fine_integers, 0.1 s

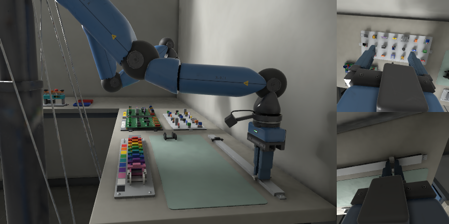R 633 -316 21, 0 0 -100, 11 -99 0, 12. L 492 391 182, 39 16 -91, 3 -99 -16, 94. Base. Camera 368 -916 278, 4 98 -17, 100 -4 2
63334,-31601,2121,31362,1684,22,1197,49191,39090,18183,-29141,1,-5908,9400,0,0,0

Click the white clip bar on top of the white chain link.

63355,-31601,2783,31362,1683,34,0,49183,39070,18193,-29139,2,-5909,9400,10,9,2
